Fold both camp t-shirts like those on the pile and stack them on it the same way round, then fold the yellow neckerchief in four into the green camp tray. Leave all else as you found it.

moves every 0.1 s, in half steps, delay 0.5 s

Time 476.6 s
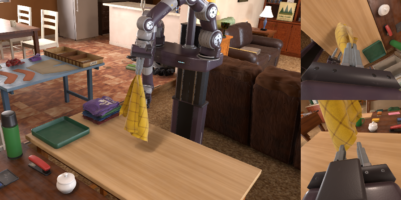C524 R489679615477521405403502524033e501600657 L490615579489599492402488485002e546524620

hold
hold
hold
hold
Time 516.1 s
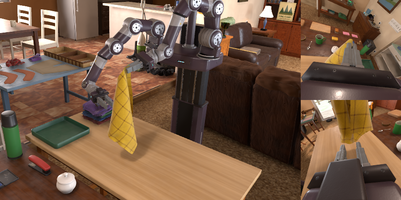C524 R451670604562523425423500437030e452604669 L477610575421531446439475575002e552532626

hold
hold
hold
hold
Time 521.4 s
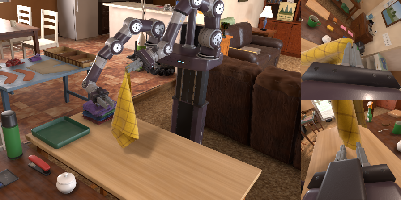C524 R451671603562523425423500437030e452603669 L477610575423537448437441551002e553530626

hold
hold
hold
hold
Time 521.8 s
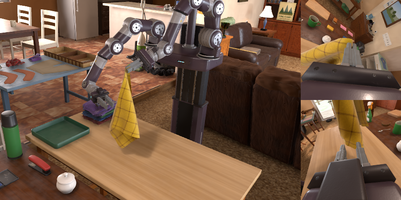C524 R451671603562523425423500437030e452603669 L477610575423537448437441551002e553530626

hold
hold
hold
hold
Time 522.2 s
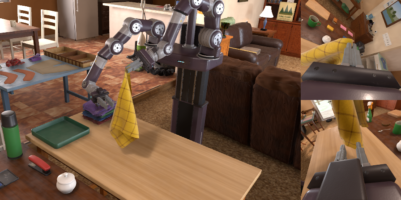C524 R451671603562523425423500437030e452603669 L477610575423537448437441551002e553530626

hold
hold
hold
hold
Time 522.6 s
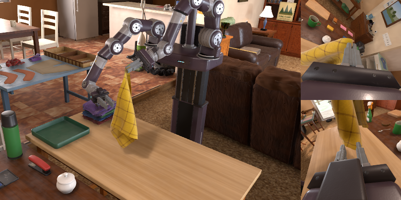C524 R451671603562523425423500437030e452603669 L477610575423537448437441551002e553530626

hold
hold
hold
hold
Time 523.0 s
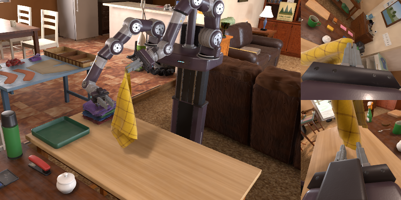C524 R451671603562523425423500437030e452603669 L477610575423537448437441551002e553530626

hold
hold
hold
hold
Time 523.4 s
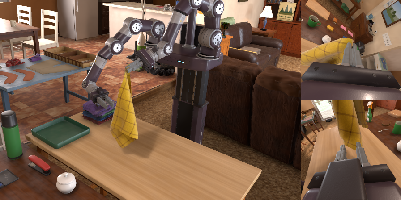C524 R451671603562523425423500437030e452603669 L477610575423537448437441551002e553530626

hold
Re491492494
hold
Re482484489 Le486490491
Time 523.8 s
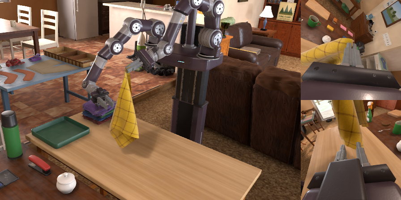C524 R451671603562523425423500437030e452603669 L477610575423537448437441551002e553530626

R505496504500504500508
R514500515500514500500 L503500500501498502500
R524502525500522500500
R528500527499524498500 L504496502500498500500
R531502524499522498500 L506496501500496500500
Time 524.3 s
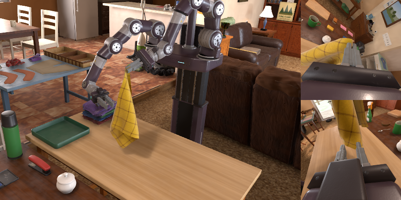C524 R451671603561523425423500437030e450602668 L477609575423537448438441551002e553530626

R530502520497522500500 L504496499500496500500
R528502517496522498500 L504498499500496500500
R526502515496524498500 L504498499500494500500
R528502514497524500500 L504498499500492500500
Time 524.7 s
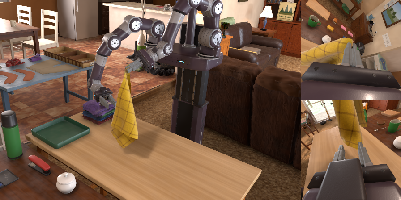C524 R454671607552523418416500446038e449596669 L477610575423537448437441550002e551529625

R530502513497522500500 L506496498500492500500
R528504511496522498500 L506496498500490500500
R530504510496522498500 L506498498501490502500
R530504507497524500500 L506498498500490500500
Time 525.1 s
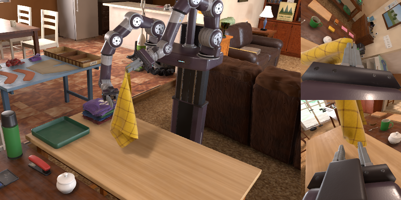C524 R460672611538521410408500462038e451594671 L477609575425537445435441548002e551528626

R534504505496524501500 L506496498500488500500
R537506502496524501500e536526465 L506496498500488500500
R540506500496524501500e546528455 L506496498500488500500
R540506497496524501500e563526450 L506498498500486500500
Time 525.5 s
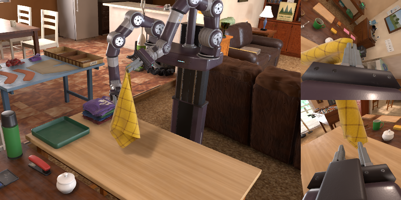C524 R466673614521518404402501478038e454595671 L478609574429537440432441544002e550528627

R542506496497524500500e580524450 L506496498500486500500e492500506
R538506494498524501500 L508496497500486500500
R537506492497522502500 L508496497500486500500
R534506492497520502500 L506496498498486501500
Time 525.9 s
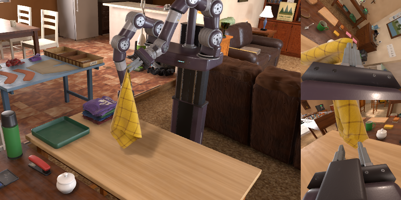C524 R473675615504515401400500496038e461598666 L478609573434537435429441538002e549528629

R526504491498518501500 L506496498500486500500
R520502490497518500500 L506496498500484500500
R519502488497518500500 L503496498500484500500
R517502490498516501500 L504496499500486500500
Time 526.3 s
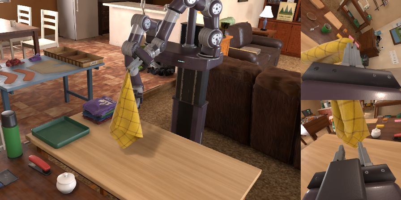C524 R481676613486513402401500514038e477603656 L479609572441538428425441530002e547528630

R514502489498514501500 L506496498500486500500
R514500489497514500500 L506496498500486500500
R514500489497514500500 L504498499500486500500
R513502490498512501500 L504496499500486500500
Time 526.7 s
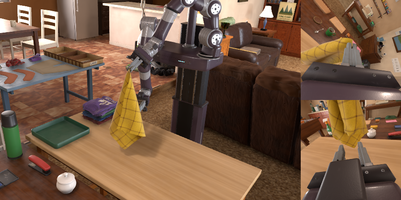C524 R487678611472511405404500529038e501606648 L480608571451537421422441521002e544529632

R510502490500512500500 L506496498500486500500
R510500490500512500500 L504498499500486500500
R508500491500510500500 L504496499500486500500
R506500495500508500500 L504496499500488500500
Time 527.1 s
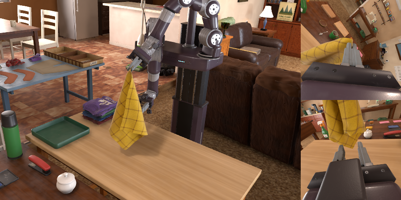C524 R490678608462509408408500538038e514607646 L481608571459538417420441513002e542529633

Re511500492 L504498499500490500500
L504498499500490500500
L503496500500490500500
L503496500498490501500
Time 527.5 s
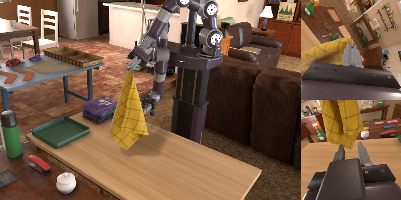C524 R492679606455509411411500545038e520607646 L482608570467538413419441505002e540530634

L503498500498492501500
L503498500500492500500
L503498500500494500500
L503498500500496500500
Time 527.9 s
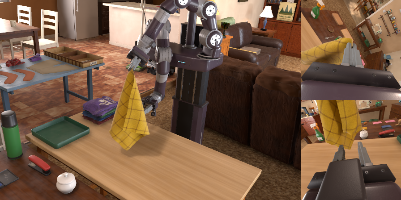C524 R492679605453509412412500547038e523607645 L483607569475538411419441498002e538531634

L504498502500496500500
L504496502500496500500
hold
L501498502
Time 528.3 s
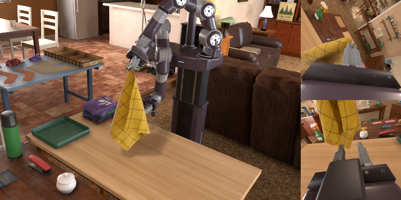C524 R492679606453509412412500547038e523607645 L483607569480537410419441494002e536531634

hold
hold
hold
hold
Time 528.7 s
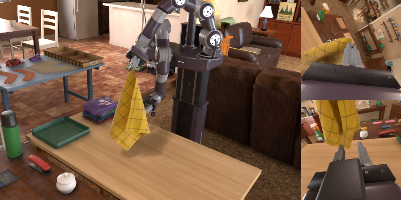C524 R492679606453509412412500547038e523607645 L484607569482538409420441492002e535531634

R498500501 L500498503
hold
hold
hold
hold
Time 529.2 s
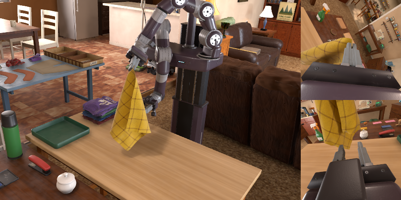C524 R492679606453509412412500547038e523607645 L484607569482538409420441492002e535531634

hold
hold
hold
hold
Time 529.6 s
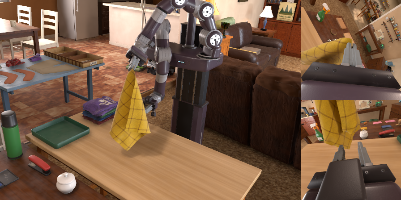C524 R492679605453509412412500547038e523607645 L483607569482538409420441492002e535531634

R501498502498498501500 Le496496498
R503498500 L501498502499502498500
R502498499 L502498499
R502500499 L502498499499504498500
R503498498 L502498499498506497500
R505498496 L503498498496508498500
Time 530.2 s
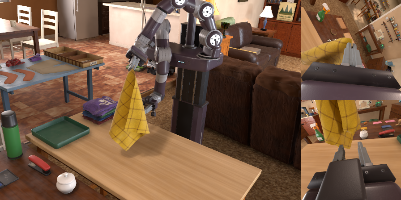C524 R492679605453509412412500547038e523607645 L483607569482538409420441492002e535531634

R504498495 L502498496496508498500
R504500495 L502498496496508495500
R504500495 L502498496496510495500
R505498494 L502496493496510495500
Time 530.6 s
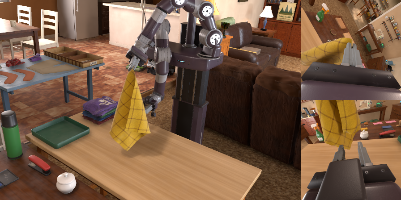C524 R492679605453508412412500547038e523607646 L483607568480537409418442494002e535530633

R506496491 L502496493496512495500
R506498491 L502498493495512496500
R506498491 L502498493494514495500
R504498492 L501496492494514492500
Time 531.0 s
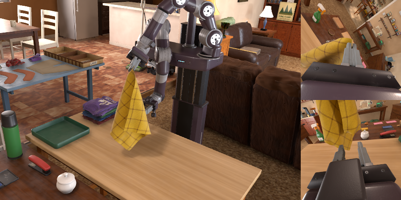C524 R493679603453508412412500547038e523607645 L483607567476535410417444500002e535530633

R506498491 L501496492495514494500
R506498491 L503498490494514495500
R506498491 L503498490494516495500
R504498489 L501496492492516493500
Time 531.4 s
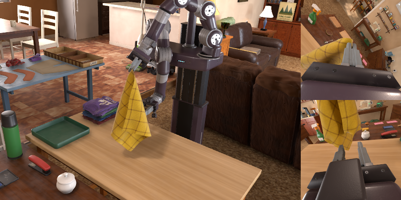C524 R494679601453508412412500547038e524607645 L484607565469534411416447509002e537530631

R506500488 L501496492494516492500
R506500491 L503498490495516494500
R506498491 L502498493494516495500
R506498491 L501496492492516493500
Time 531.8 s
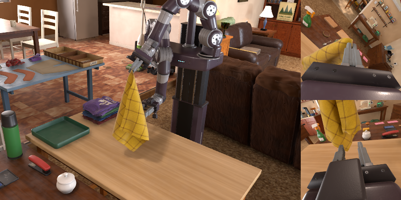C524 R495679599453508412412500547038e524607644 L484607563462532413415452520002e539530628

R506498491 L501496492494514492500
R506498491 L501496492495514494500
R506498491 L501496492494514495500
R506498491 L502498493494514495500
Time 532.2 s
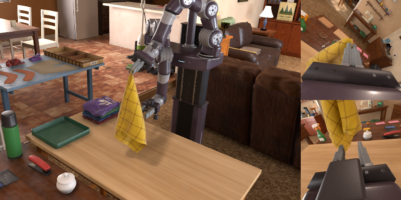C524 R496679596453508412412500547038e525606644 L484607560452530418416458534002e543529624

R506498491 L502498493495514494500
R504498492 L502498493495514494500
R504498492 L501498494495512496500
R504498495 L501498494495512496500
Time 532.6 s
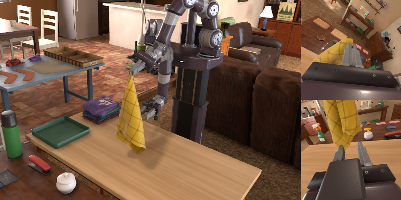C524 R497679593453508412412500547038e526606643 L484606557445529422418464545002e545529621

R504500495 L502498496496512495500
R504500495 L502496496496510495500
R502498496 L500496497496508495500
R503498498 L500498497498506497500
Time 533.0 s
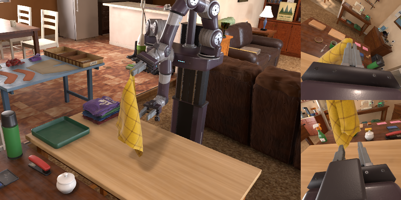C524 R498679591454508412412500547038e526606643 L484606555439529426421469553002e547529619

R503498498 L502498499496506498500
R502498499 L500496500496506498500
L500498500499504498500
R500498500
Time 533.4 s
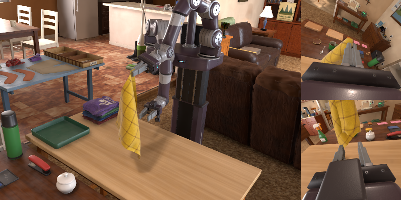C524 R498679589454508412412500547038e526606643 L484606554434529431425473560002e549529617

L500498503500502500500
hold
hold
hold
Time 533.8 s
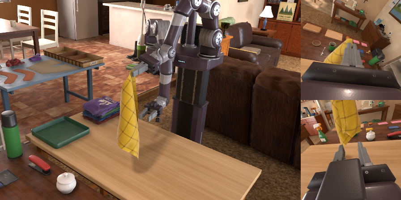C524 R499679588454509412411500547038e526606643 L484606553431529433427476564002e550529615

R501498502
hold
hold
L499496506
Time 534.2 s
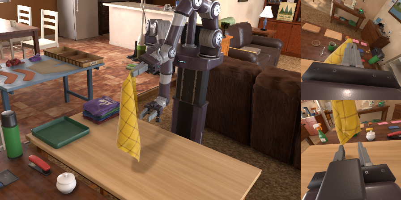C524 R499679588454509412411500547038e526606643 L484606552431529434428476565002e550529615

hold
hold
hold
hold
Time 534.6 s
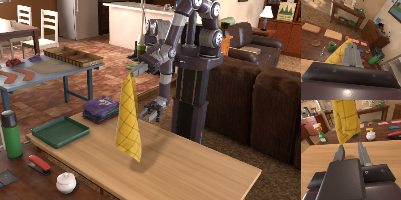C524 R499679588454509412411500547038e526606643 L484606552431529434428476565002e550529615

hold
hold
hold
hold
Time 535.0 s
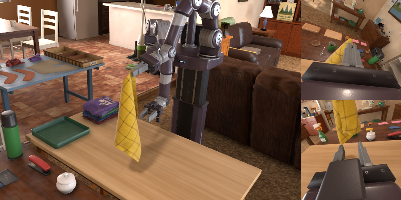C524 R499679588454509412411500547038e526606643 L484606553431529434428476565002e550529615

hold
hold
hold
hold
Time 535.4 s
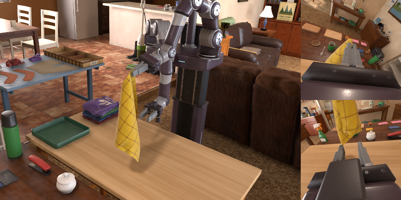C524 R499679588454509412411500547038e526606643 L484606552431529434428476565002e550529615

hold
hold
hold
hold
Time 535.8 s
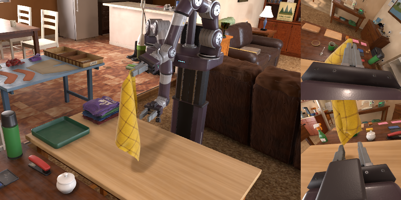C524 R499679588454509412411500547038e526606643 L484606553431529434428476565002e550529615

hold
R500498503500502500500 L501498502499500498500
L501498502500500497500
R501498504499498498500 L502498503502500496500
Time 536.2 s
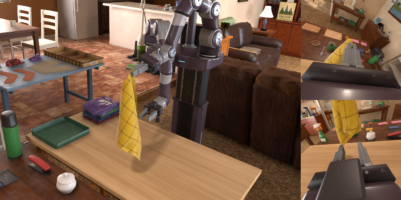C524 R499679588454509412411500547038e526606643 L484606553431529434428476565002e550529615

R500500507499496498500 L504500505504500495500
R499500508502496499500 L504500505505500494500
R500502507502494499500 L504498505505500494500
R500502507500492500500 L505500506507500492500
R500502510500490500500 L506500505508500491500
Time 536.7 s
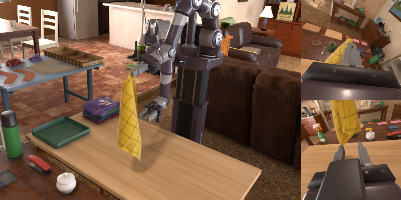C524 R499679588453509412412500547038e527606643 L484606552431531434428477565002e550529615

R500502510502490499500 L505500504509500488500
R500502510502490499500 L506502505510500487500
R498502511502490499500 L509502506512500486500
R500502510502488499500 L509500506512500486500
